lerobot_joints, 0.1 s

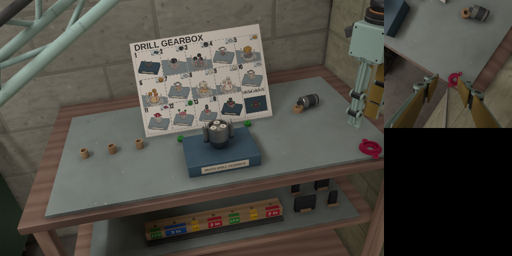R joints 61 61 66 0 55 -85, 509 -861 131, -1 3 -100, 41 -91 -3, 57. Torso joints 164. Camera -162 -364 637, 82 -6 -56, -15 -98 -11
{"j1.pos": 61.0, "j2.pos": 60.7, "j3.pos": 65.6, "j4.pos": 0.4, "j5.pos": 55.3, "j6.pos": -85.4, "grip.pos": 32, "t1.pos": 164.3}

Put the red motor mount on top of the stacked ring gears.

{"j1.pos": 62.1, "j2.pos": 64.3, "j3.pos": 62.4, "j4.pos": 0.1, "j5.pos": 53.3, "j6.pos": -83.3, "grip.pos": 32, "t1.pos": 164.2}
